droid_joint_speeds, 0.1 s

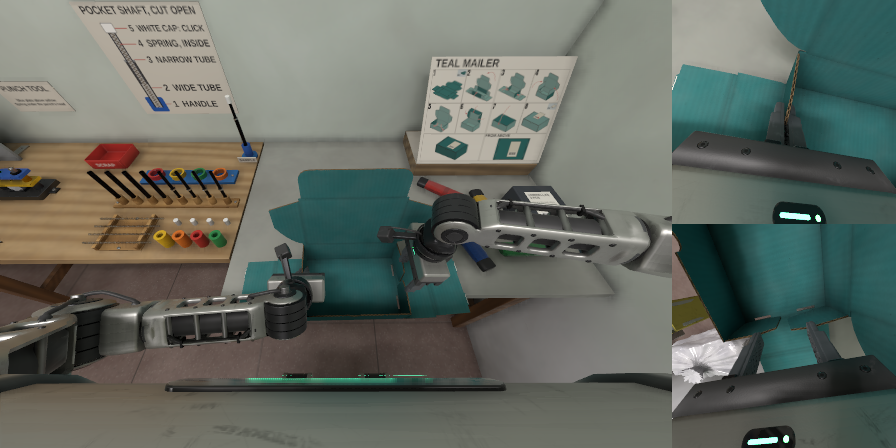R joints 57 52 -88 124 60 -77 -18, 312 -162 847, 1 7 -100, 100 2 1, 61. L joints 26 32 -86 119 -11 -87 88, 331 80 799, 64 1 -77, 2 -100 0, 3. Torso joints 464. Base. Head 0 55. Camera 111 0 1326, 57 0 -82, 0 -100 0

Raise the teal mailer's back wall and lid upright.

[0.00, 0.00, 0.00, 0.00, 0.00, 0.00, 0.00, 0.45, 0.00, 0.00, 0.00, 0.00, 0.00, 0.00, 0.00, 0.97, 0.000, 0.000, 0.000, 0.00, 0.00, 0.00]
